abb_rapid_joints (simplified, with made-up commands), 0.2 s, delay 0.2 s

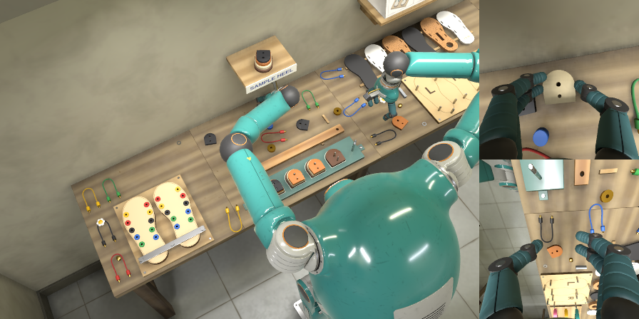R joints 76 92 -49 128 98 -89 57, 380 -300 143, 0 -1 -100, 100 0 0, 50, tips 0 -34 145, 12 33 147, -12 33 146. L joints 104 24 -91 70 -123 61 -20, 656 -38 36, 57 -3 -82, -19 -98 -10, 45, tips 0 32 145, 12 -27 146, -12 -32 147. Torso joints 436. Base. Camera -216 453 1475, 44 -17 -88, -46 -88 -6
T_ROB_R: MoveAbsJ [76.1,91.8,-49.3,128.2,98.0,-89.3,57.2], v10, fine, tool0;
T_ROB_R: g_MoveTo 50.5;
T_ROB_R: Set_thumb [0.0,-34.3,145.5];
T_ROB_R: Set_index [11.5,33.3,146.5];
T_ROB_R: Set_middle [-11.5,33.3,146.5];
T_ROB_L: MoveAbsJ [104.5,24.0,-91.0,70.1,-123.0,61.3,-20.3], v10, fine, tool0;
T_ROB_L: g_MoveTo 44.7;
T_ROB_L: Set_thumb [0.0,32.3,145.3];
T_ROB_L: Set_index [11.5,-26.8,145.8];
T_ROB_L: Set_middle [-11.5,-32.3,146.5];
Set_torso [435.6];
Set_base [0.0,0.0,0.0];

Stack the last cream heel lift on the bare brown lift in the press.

T_ROB_R: MoveAbsJ [76.1,91.8,-49.3,128.2,98.0,-89.2,57.2], v10, fine, tool0;
T_ROB_R: g_MoveTo 51.0;
T_ROB_R: Set_thumb [0.0,-34.5,145.5];
T_ROB_R: Set_index [11.5,33.7,146.6];
T_ROB_R: Set_middle [-11.5,33.6,146.5];
T_ROB_L: MoveAbsJ [106.7,26.4,-90.5,80.7,-124.2,66.9,-13.6], v300, fine, tool0;
T_ROB_L: g_MoveTo 29.8;
T_ROB_L: Set_thumb [0.0,27.3,144.4];
T_ROB_L: Set_index [11.5,-26.6,145.9];
T_ROB_L: Set_middle [-11.5,-25.3,145.5];
Set_base [0.0,0.2,0.0];
